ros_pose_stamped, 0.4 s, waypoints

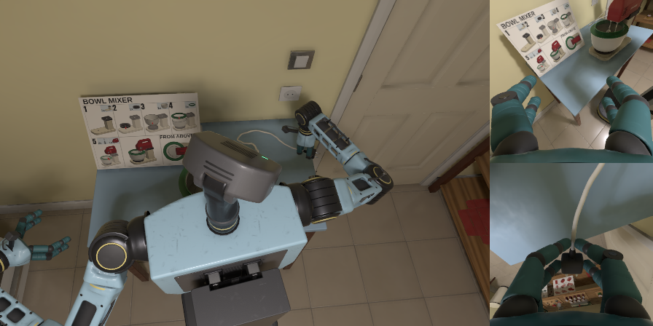R 404 -395 120, -8 -14 -99, 85 -53 0, 3, tips 19 -7 132, 19 12 132, -19 25 131, -19 -22 131. L 233 464 274, 57 -65 -51, -79 -60 -13, 100, tips 19 58 131, 19 -58 131, -19 -58 131, -19 58 131. Base. Camera -193 43 1244, 46 -15 -87, -25 -97 4
right_pose: {position: {x: 0.4035, y: -0.3951, z: 0.1197}, orientation: {x: 0.871, y: 0.485, z: -0.070, w: 0.039}}
right_gripper: {position: 0.0025}
right_thumb: {thumb_x: 0.0189, thumb_y: -0.0072, thumb_z: 0.1323}
right_index: {index_x: 0.0186, index_y: 0.0116, index_z: 0.1318}
right_middle: {middle_x: -0.0186, middle_y: 0.0245, middle_z: 0.1310}
right_ring: {ring_x: -0.0186, ring_y: -0.0223, ring_z: 0.1308}
left_pose: {position: {x: 0.2328, y: 0.4640, z: 0.2743}, orientation: {x: 0.761, y: -0.416, z: 0.467, w: 0.169}}
left_gripper: {position: 0.0999}
left_thumb: {thumb_x: 0.0187, thumb_y: 0.0581, thumb_z: 0.1310}
left_index: {index_x: 0.0186, index_y: -0.0580, index_z: 0.1309}
left_middle: {middle_x: -0.0186, middle_y: -0.0578, middle_z: 0.1315}
left_ring: {ring_x: -0.0186, ring_y: 0.0576, ring_z: 0.1310}
base: {forward: 0.0000, left: 0.0000, turn_left: 0.000}

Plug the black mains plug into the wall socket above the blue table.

right_pose: {position: {x: 0.4276, y: -0.3923, z: 0.1400}, orientation: {x: 0.769, y: 0.634, z: -0.063, w: 0.051}}
right_gripper: {position: 0.0000}
right_thumb: {thumb_x: 0.0189, thumb_y: 0.0079, thumb_z: 0.1252}
right_index: {index_x: 0.0186, index_y: -0.0083, index_z: 0.1226}
right_middle: {middle_x: -0.0186, middle_y: 0.0066, middle_z: 0.1258}
right_ring: {ring_x: -0.0186, ring_y: -0.0067, ring_z: 0.1256}
left_pose: {position: {x: 0.2328, y: 0.4640, z: 0.2743}, orientation: {x: 0.762, y: -0.416, z: 0.467, w: 0.169}}
left_index: {index_x: 0.0186, index_y: -0.0575, index_z: 0.1317}
left_middle: {middle_x: -0.0186, middle_y: -0.0578, middle_z: 0.1314}
left_ring: {ring_x: -0.0186, ring_y: 0.0580, ring_z: 0.1310}
base: {forward: -0.0001, left: -0.0001, turn_left: 0.000}
